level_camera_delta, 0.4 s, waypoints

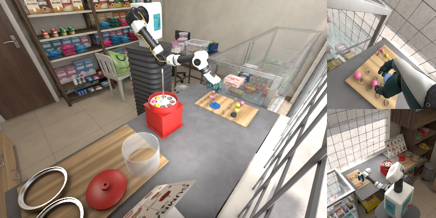R 314 509 859, 5 100 8, 84 0 -55, 33, tips 15 23 125, 24 71 126, 6 71 125, -9 41 66, -22 39 60. Base. Camera 584, -2 61 79, 100 3 0

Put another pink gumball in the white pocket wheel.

R500551500499500501501t500499500i500500500m500500500r500500500l500500500 B500500500
